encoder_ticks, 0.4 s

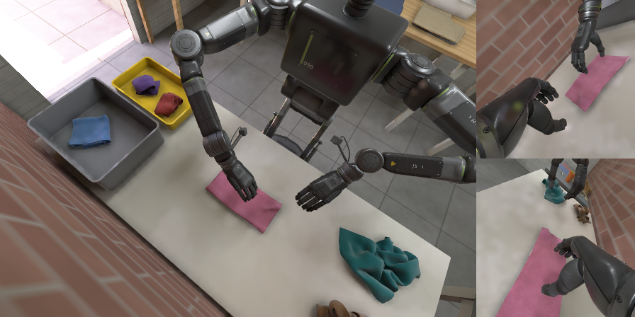R joints 81 27 -105 86 108 -36 -40, 456 1 84, 0 5 -100, 9 100 5, 79, tips 15 0 124, 21 94 126, 4 94 125, -13 94 121, -28 96 107. L joints 96 72 -125 138 13 -44 80, 377 202 153, 22 -10 -97, -90 37 -24, 49, tips 15 -15 124, 21 -79 125, 4 -80 126, -13 -79 121, -27 -82 109. Torso joints 350. Base. Camera 719 106 892, -38 -20 -90, -60 80 7
2970,2357,857,3031,3277,1637,1598,79,15,0,124,21,94,126,4,94,125,-13,94,121,-28,96,107,3139,2866,626,3620,2193,1546,2961,49,15,-15,124,21,-79,125,4,-80,126,-13,-79,121,-27,-82,109,350,0,0,2048

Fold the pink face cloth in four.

2920,2282,876,2928,3289,1606,1522,78,15,-1,124,21,93,126,4,93,125,-13,95,121,-28,95,107,3138,2866,626,3620,2193,1545,2961,50,15,-15,124,21,-79,125,4,-80,126,-13,-79,122,-27,-81,109,350,0,0,2048
